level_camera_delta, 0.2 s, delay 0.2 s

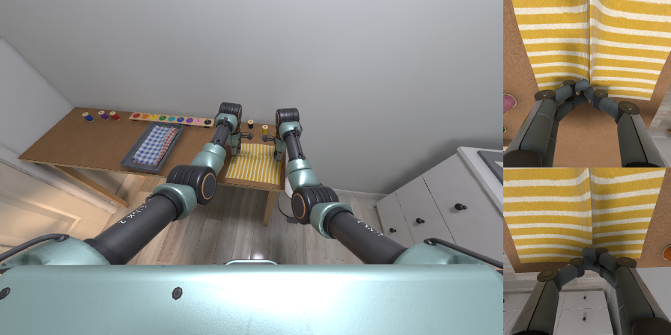R 125 635 481, 0 100 1, 13 -1 99, 0, tips 0 1 141, 12 1 143, -12 7 145. L -75 634 511, 0 100 1, -13 1 -99, 0, tips 0 4 142, 12 -5 144, -12 -6 144. Base. Head 0 56. Camera 670, 0 83 56, 100 0 0

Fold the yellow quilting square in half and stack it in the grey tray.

R500466500t500513493i500489495m500484493 L499466500t500483490i500513494m500514494 B500500500
